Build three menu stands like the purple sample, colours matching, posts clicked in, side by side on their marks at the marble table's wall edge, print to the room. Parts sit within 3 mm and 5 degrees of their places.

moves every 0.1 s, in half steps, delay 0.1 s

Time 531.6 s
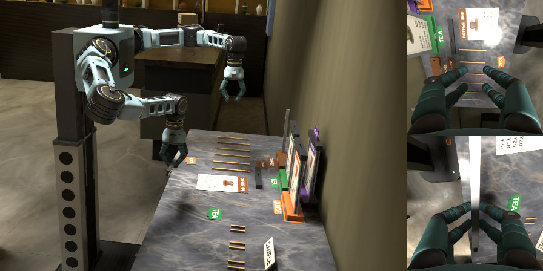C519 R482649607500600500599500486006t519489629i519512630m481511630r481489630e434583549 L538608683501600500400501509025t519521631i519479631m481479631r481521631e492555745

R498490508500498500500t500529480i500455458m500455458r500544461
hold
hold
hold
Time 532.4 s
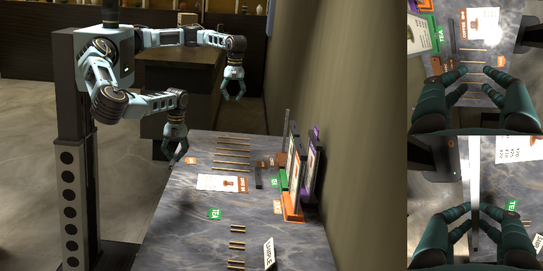C519 R484648611501600500599499487006t519489629i519511630m481511630r481489630e438584552 L539607685501600500400501509025t519521631i519479631m481479631r481521631e495555748

B524536501
B530543501
B534550501
B537554501
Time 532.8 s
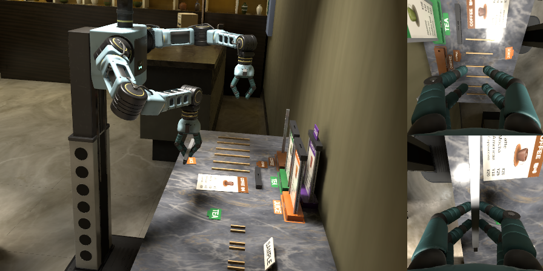C519 R499648628500600500599500487006t519489629i519511630m481511630r481489630e452584568 L554608702501600500400501508025t519521631i519479631m481479631r481521631e508555764

B538557501
B539558501
B539557500
B537555501
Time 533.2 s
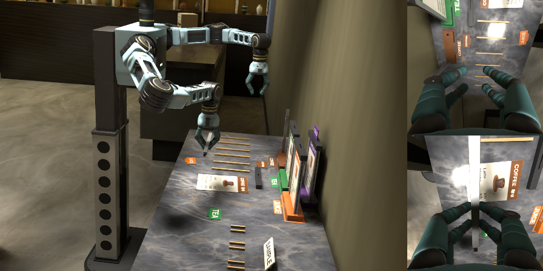C519 R518648649500600500599500488006t519489629i519511630m481511630r481489630e471584589 L573608724501600500400501508025t519521631i519479631m481479631r481521631e527555786

B534551501
B531546501
B527539500
B521531500
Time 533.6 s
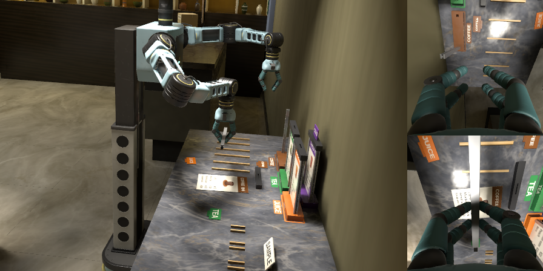C519 R533648668500600500599500488006t519489629i519511630m481511630r481489630e486583607 L588608742501600500400501508025t519521631i519479631m481479631r481521631e542555804

B515522500
Rt500529481 B509513500
hold
hold
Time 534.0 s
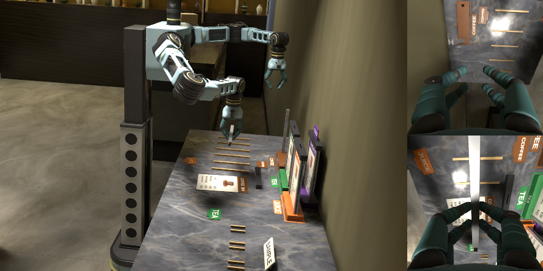C519 R538648673500600500599500488006t519489629i519511630m481511630r481489630e491583613 L593608748501600500400501508025t519521631i519479631m481479631r481521631e547555810

hold
hold
hold
hold
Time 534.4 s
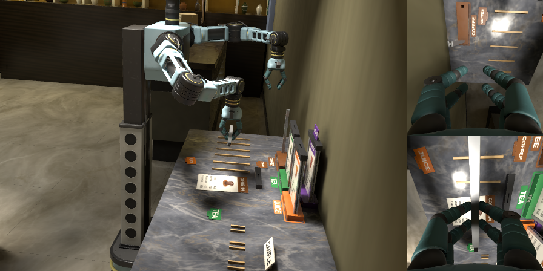C519 R538648672500600500599500488006t519489629i519511630m481511630r481489630e491584612 L593608747501600500400501508025t519521631i519479631m481479631r481521631e547555809

hold
hold
hold
R497502501 L497502501
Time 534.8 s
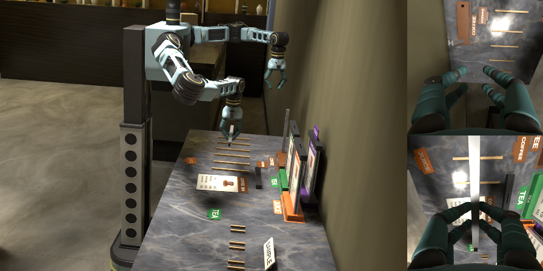C519 R538648673500600500599500488006t519489629i519511630m481511630r481489630e491584613 L593608747501600500400501508025t519521631i519479631m481479631r481521631e547555809

R499514502e502516501 L499516502e502518497
R499532502e502534501 L499534502e502534497
R499552502e502552501 L497552501e501552498
R499564502e502560501 L497564501e501560498
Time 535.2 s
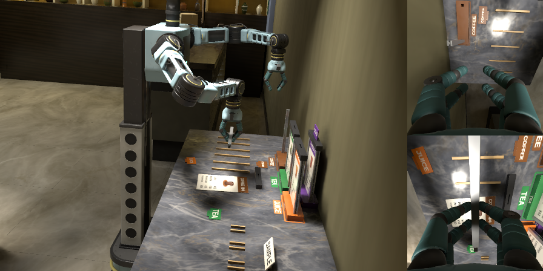C519 R538652673500600500599500488006t519489629i519511630m481511630r481489630e491587613 L593612747501600500400501508025t519521631i519479631m481479631r481521631e547559809

R497566501e501562503 L497566501e501564498
R497560501e502558501 L496560503e501560498
R497544501e501554498 L496544503e501554498
hold
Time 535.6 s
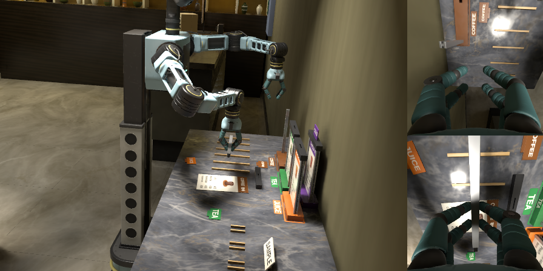C519 R538662673500600500599500488006t519489629i519511630m481511630r481489630e491597613 L593622747501600500400501508025t519521631i519479631m481479631r481521631e547568809

hold
hold
Rt500529482i500455457m500455457r500544462
hold
hold
